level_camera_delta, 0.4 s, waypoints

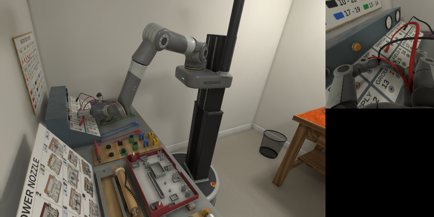R -436 484 907, -89 31 34, 43 29 85, 3, tips 0 -16 159, 30 94 177, 0 10 161, -30 94 176. Base. Camera 609, 3 43 90, 100 -6 0

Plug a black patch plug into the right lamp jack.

R487495508501500500497t500515490i500500500m500477483r500500500 B500500500
